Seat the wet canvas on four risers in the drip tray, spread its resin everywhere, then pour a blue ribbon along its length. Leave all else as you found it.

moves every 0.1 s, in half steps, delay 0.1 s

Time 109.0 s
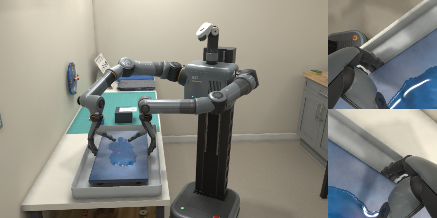C520 R425670583560580495420560495096t516488622i529606624m506607624r482607621e445589667 L470672585441580489420441496096t517513622i529395624m506394624r482394621e562616590

R517506494 L494500503
R505506493 L504500504m500526501
R497504494 L513498505m500523501
R492500497i499491501m500481500r500498500 L516496502m500519501r500498499
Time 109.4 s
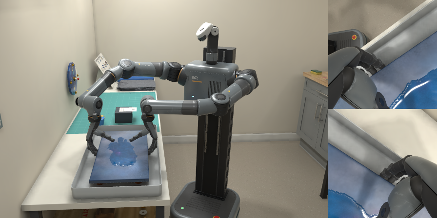C520 R424671582562578496421562496095t516488622i528598626m506599626r483601623e445591666 L472673585439579489421439496095t517513622i528402626m506402626r483398623e565617587

R492498499i500495501m500486500r500504499 L516494502m500513501r500495498
R494496501i500499500m500492500r499506498 L510494503i500502500m500506500
R496492500i501507499m500498500r499506499 L506490501i501491498m500502500
R498478500i501512497m500502500 L502478500i501486497m500495500
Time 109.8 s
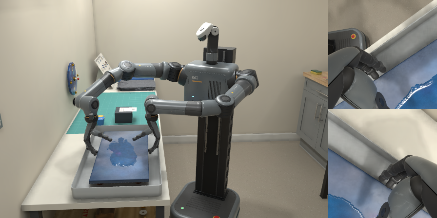C520 R421670582564577496423564495086t516488622i528592627m506588627r482605622e446593664 L475672586437577489423436496086t517513622i528409627m506412627r482394621e570619584

R500464500i501512497m500505500 L500464500i501487497m500489500
R500442500i501508498m500514499 L500442502m500484498e498480496
R500426500m500515498 L502426502m500486498e496476496
R500416500m500513498 L502416500e497452492
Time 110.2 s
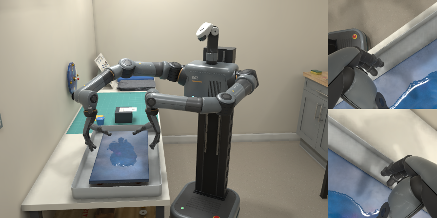C520 R421661582564576496423564495096t516487622i529606624m506598626r482607621e446590665 L475662586436576489424436496096t517513622i529395624m506400626r482393621e570616583

R500414502 L500416500m500495499e499426490
R502432500 L500434500e497436494
R502458500 L500458502
R500482500 L500480500
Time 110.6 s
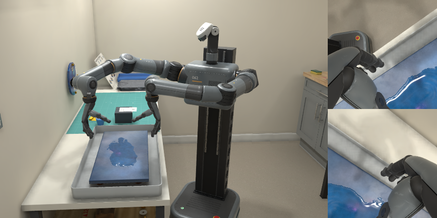C520 R421645582564576496423564495096t516488622i529605624m506607625r482607621e447584666 L476646586436576489424436496096t517513622i529396624m506393625r482393621e570603582

hold
R500500500
L500500500
hold
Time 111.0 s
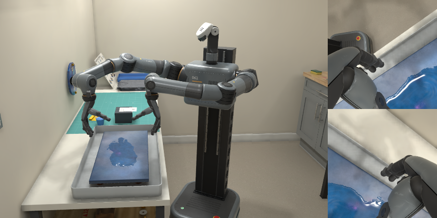C520 R421643582564576496424564495096t516488622i529605624m506607625r482607621e447583666 L475645586436576489423436496096t517513622i529396624m506393625r482393621e569602582

hold
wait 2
R500500500
hold
hold
